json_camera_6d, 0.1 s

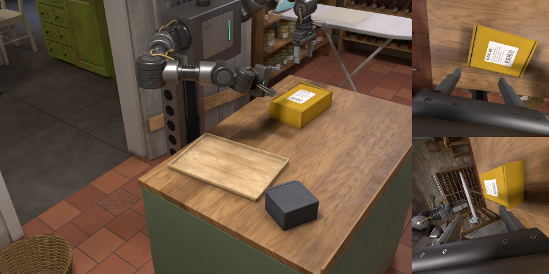R 257 -211 1617, 65 -8 76, -22 93 28, 80. L 410 -338 1793, 8 86 51, -68 42 -60, 84. Base. Camera 920, -4 -84 -54
{"right": {"position": [0.257, -0.211, 1.617], "rotation": [0.731, 0.351, -0.585, -0.223, 0.933, 0.282], "gripper": 0.080}, "left": {"position": [0.410, -0.338, 1.793], "rotation": [0.726, 0.299, -0.619, -0.683, 0.416, -0.600], "gripper": 0.084}, "base": [0.000, 0.000, 0.000]}

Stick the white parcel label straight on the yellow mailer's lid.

{"right": {"position": [0.257, -0.212, 1.618], "rotation": [0.731, 0.350, -0.586, -0.222, 0.934, 0.280], "gripper": 0.080}, "left": {"position": [0.410, -0.338, 1.794], "rotation": [0.726, 0.298, -0.620, -0.683, 0.416, -0.600], "gripper": 0.084}, "base": [0.000, 0.000, 0.000]}
